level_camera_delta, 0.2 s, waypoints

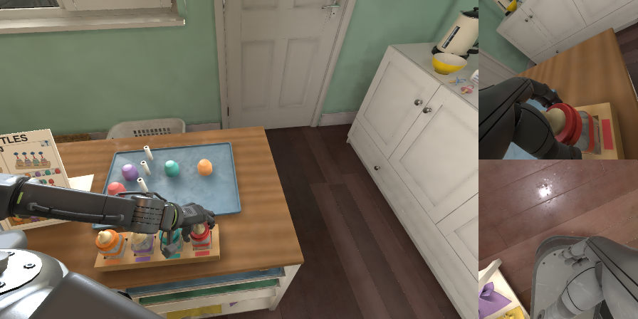R 274 964 -49, -46 56 69, 22 83 -52, 81, tips 13 -10 103, 18 89 104, 3 90 105, -11 90 102, -24 88 86. L -109 605 281, -1 100 -2, -79 -2 -61, 56, tips 12 -5 105, 20 -73 105, 5 -74 105, -8 -33 56, -18 -32 50. Base. Head 22 48. Camera 1469, 0 74 67, 100 0 0

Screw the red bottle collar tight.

R500500500t500500500i500500500 L501497503503454498499t500500500i500500500m500500500r500500500l500500500 B500500500 E501500
